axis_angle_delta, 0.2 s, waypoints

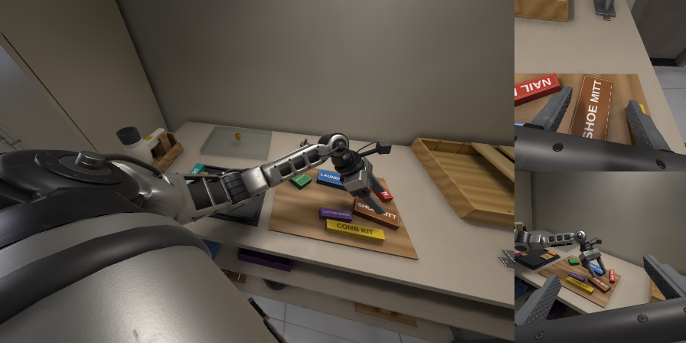R 283 -287 330, 60 80 -7, 74 -52 43, 110. L 549 -4 84, 20 -77 -61, -97 -25 0, 73. Base. Head 42 44. Camera 101 55 473, 54 48 -69, 67 -74 0

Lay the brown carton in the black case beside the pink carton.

right position: 0.0 0.0 0.0
left position: 0.9 -2.6 -0.1; rotation: 0.00 0.00 -1.00 0.5
base: 0.0 0.0 0.0
head: -0.1 0.0
